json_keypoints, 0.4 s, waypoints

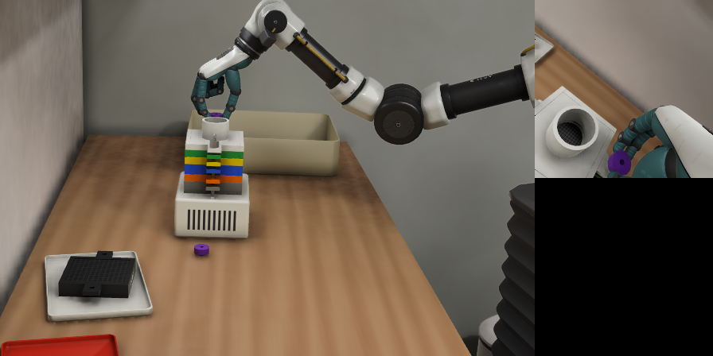R 640 -452 208, 0 -1 -100, 99 -13 0, 19, tips 16 30 124, 24 64 125, 6 64 125, -10 40 59, -21 40 54. Base. Camera 948 1258 623, -23 -93 -30, -97 22 5
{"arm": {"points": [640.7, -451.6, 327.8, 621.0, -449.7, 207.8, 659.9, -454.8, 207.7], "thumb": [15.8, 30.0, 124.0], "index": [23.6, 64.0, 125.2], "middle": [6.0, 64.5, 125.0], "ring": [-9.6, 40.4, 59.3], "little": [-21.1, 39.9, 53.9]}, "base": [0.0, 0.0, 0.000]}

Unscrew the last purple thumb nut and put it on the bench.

{"arm": {"points": [640.8, -453.9, 328.5, 618.5, -460.6, 208.5, 663.3, -446.3, 208.6], "thumb": [16.0, 24.9, 124.2], "index": [24.0, 68.3, 125.2], "middle": [6.0, 68.9, 125.1], "ring": [-9.6, 40.3, 60.8], "little": [-20.4, 39.6, 54.3]}, "base": [0.1, -0.1, 0.000]}
